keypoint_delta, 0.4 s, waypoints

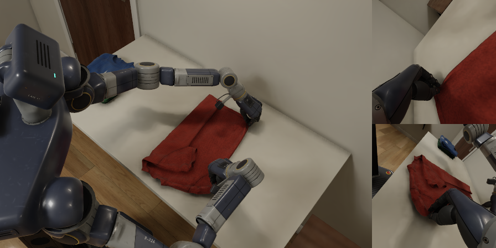R 109 1050 604, 0 100 0, -56 0 83, 0, tips 14 39 125, 22 51 126, 4 51 125, -13 47 122, -27 49 109. L 266 1073 908, 12 98 17, -81 0 59, 0, tips 17 -42 125, 24 -53 126, 4 -46 125, -12 -47 122, -28 -49 109. Base. Camera 1897, 0 77 64, 100 0 0

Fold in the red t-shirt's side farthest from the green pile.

R486468511500499499500499499t506539480i496478489m501490495r500501500l500501500 L497489505498500498498500498t499482493i496513496m501505498r500499500l500500500 B500500500
